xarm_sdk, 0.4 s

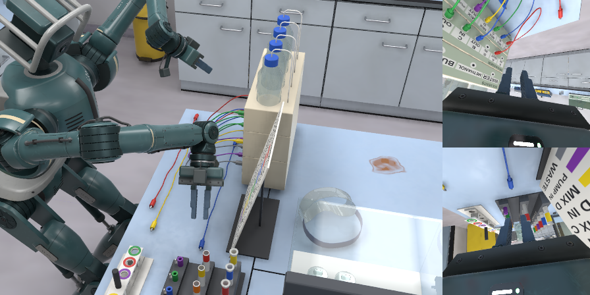R 520 -209 113, 11 -68 -72, 99 13 3, 19. L 418 254 263, 50 48 -72, -74 67 -6, 19. Base. Camera 771 -1043 1048, -18 75 -64, 97 23 0
right.set_servo_cartesian([520.0, -208.7, 113.0, 177.8, 43.6, 95.8])
right.set_gripper_position(148)
left.set_servo_cartesian([417.7, 253.7, 263.3, -175.2, 43.5, -129.1])
left.set_gripper_position(148)
base.move(0.0, 0.0, 0.0)

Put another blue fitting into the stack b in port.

right.set_servo_cartesian([525.2, -208.5, 55.1, 179.3, 45.1, 92.4])
left.set_servo_cartesian([406.4, 270.9, 260.2, -179.7, 45.0, -128.2])
